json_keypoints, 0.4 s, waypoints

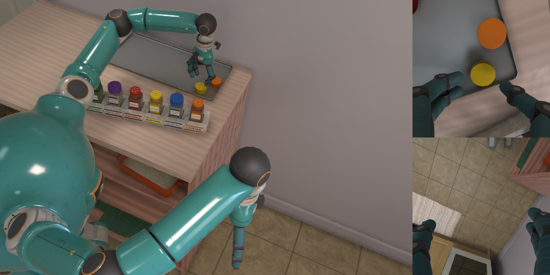R 510 -252 1150, 0 0 -100, 0 100 0, 126, tips 0 -75 146, 12 74 147, -12 74 147. L 494 482 945, -1 0 -100, 62 -79 0, 51, tips 0 35 145, 12 -33 147, -12 -34 147. Base. Camera 361 -663 1947, 10 64 -76, 99 -6 8
{"right": {"points": [509.8, -251.9, 1270.3, 509.7, -324.8, 1150.3, 509.8, -178.7, 1150.4], "thumb": [0.0, -74.9, 145.6], "index": [11.5, 73.6, 146.7], "middle": [-11.5, 73.6, 146.7]}, "left": {"points": [494.5, 481.6, 1065.2, 515.8, 453.6, 945.1, 471.8, 509.5, 945.3], "thumb": [0.0, 34.8, 145.2], "index": [11.5, -33.4, 146.8], "middle": [-11.5, -33.5, 146.8]}, "base": [0.0, 0.0, 0.000]}

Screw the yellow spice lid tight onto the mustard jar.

{"right": {"points": [509.6, -252.1, 1270.1, 509.5, -325.1, 1150.0, 509.6, -179.0, 1150.1]}, "left": {"points": [496.6, 478.7, 1024.7, 519.4, 450.2, 904.9, 475.2, 506.6, 904.5], "thumb": [0.0, 35.1, 145.2], "index": [11.5, -33.7, 146.8], "middle": [-11.5, -33.8, 146.8]}, "base": [-0.2, 0.1, 0.000]}
